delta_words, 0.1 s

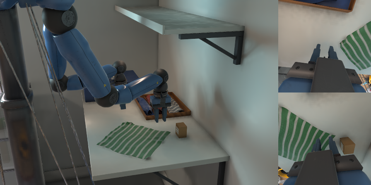R 100 635 1315, 1 100 0, 97 -2 24, 29. L -99 634 1486, 5 100 1, 18 0 -98, 30. Base. Camera 709, 0 35 94, 100 1 0

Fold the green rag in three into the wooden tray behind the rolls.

R right 9 down 3 near 4 ccw 9 open 3 L right 4 down 4 near 14 cw 7 tipleft 1 B500500500
